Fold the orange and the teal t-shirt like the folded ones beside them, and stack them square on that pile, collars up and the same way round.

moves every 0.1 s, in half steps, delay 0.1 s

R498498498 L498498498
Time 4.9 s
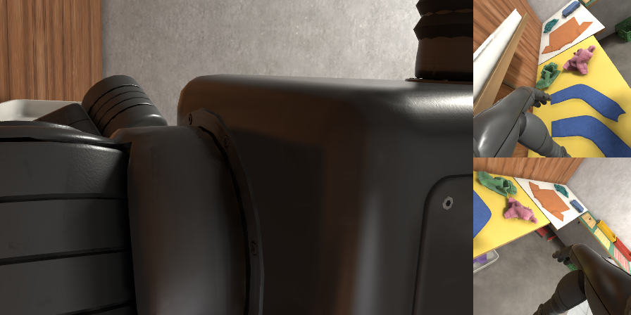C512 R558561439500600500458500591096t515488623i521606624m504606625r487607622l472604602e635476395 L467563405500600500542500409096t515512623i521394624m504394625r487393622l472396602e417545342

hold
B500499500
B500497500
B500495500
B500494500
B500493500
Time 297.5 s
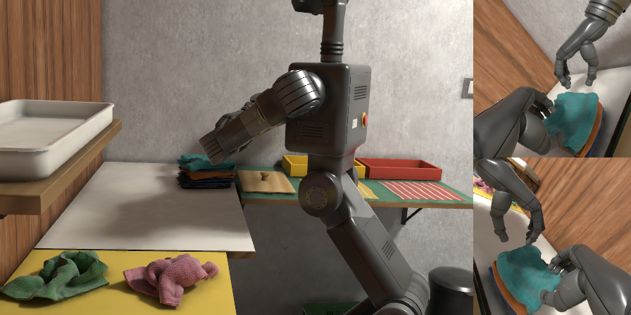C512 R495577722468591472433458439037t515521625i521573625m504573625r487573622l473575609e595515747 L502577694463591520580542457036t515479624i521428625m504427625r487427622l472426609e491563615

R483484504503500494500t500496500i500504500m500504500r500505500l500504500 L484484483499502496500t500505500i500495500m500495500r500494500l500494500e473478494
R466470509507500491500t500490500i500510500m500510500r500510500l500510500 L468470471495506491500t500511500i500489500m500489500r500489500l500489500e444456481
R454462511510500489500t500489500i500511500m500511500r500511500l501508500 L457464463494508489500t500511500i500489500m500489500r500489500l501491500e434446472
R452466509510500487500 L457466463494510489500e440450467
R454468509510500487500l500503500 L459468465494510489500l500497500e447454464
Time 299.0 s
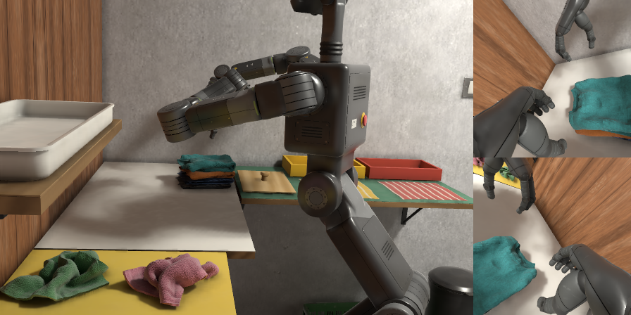C512 R466563728492599493425490435060t515509625i521584625m504584625r487585622l473587609e561499739 L474563673490599508577513438060t515491624i521416625m504416625r487416622l472413609e464543588

R456492499508502489500 L449492474491506491500
R454492499508502489500e438510470 L449492476491506491500
R456494499509504491500e444512471 L447494476491506491500
R454494499509504491500 L445496475491506491500
R454494497509504491500 L447496476491506491500
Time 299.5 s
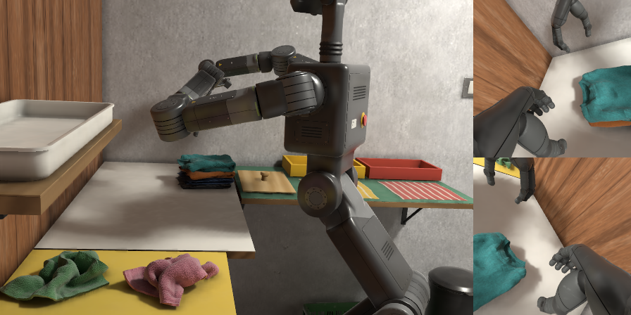C512 R454562728501600501423501436060t515509625i521584625m504584625r487585622l473587609e546499732 L461562667499600501574501433060t515491624i521416625m504416625r487416622l472413609e461541578

R454494495507502491500 L445496477491506491500
R458498494507502491500 L449496478491504491500
R473498494505502495500 L468498487495502493500
L489498494498502498500
hold
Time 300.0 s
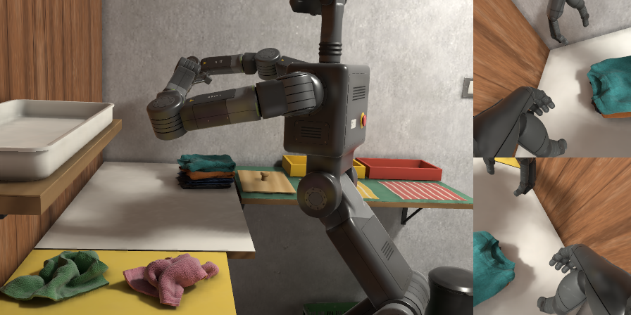C512 R444562728508599506422510438060t515509625i521584625m504584625r487585622l473587609e531503721 L450562662507600494571491430060t515491624i521416625m504416625r487416622l472413609e460538573

hold
hold
L500498498
hold
L500498498
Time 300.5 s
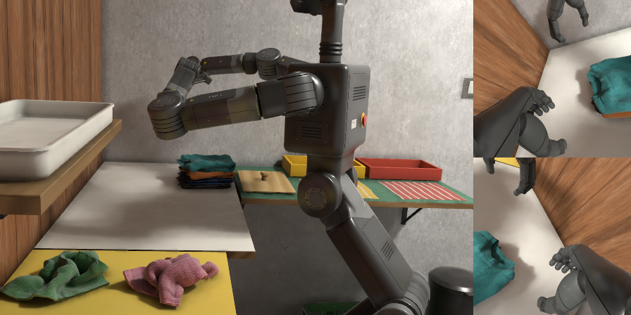C512 R445562728508599506422510438060t515509625i521584625m504584625r487585622l473587609e531503721 L450562662507600494571491430060t515491624i521416625m504416625r487416622l472413609e460538573

hold
hold
hold
hold
hold
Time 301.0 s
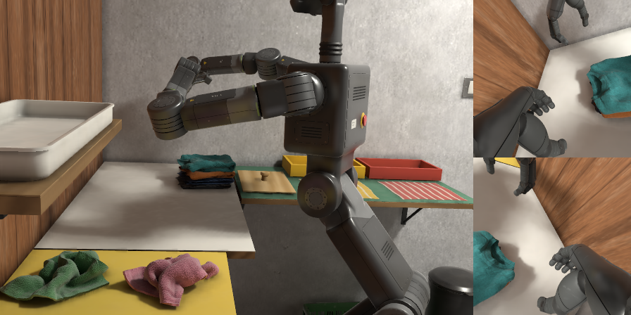C512 R445562728508599506422510438060t515509625i521584625m504584625r487585622l473587609e531503721 L450562662506600494571491430060t515491624i521416625m504416625r487416622l472413609e460538573

hold
hold
hold
hold
hold
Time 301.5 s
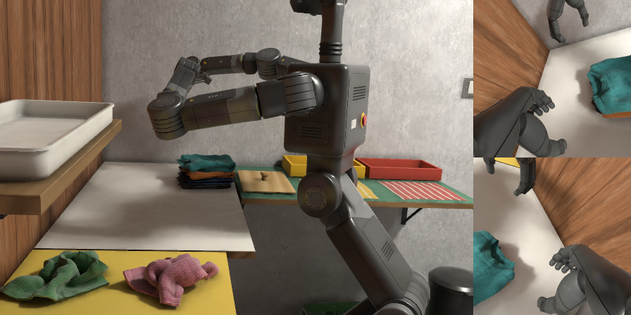C512 R445562728508599506422510438060t515509625i521584625m504584625r487585622l473587609e531503721 L450562662506600494571491430060t515491624i521416625m504416625r487416622l472413609e460538573

done
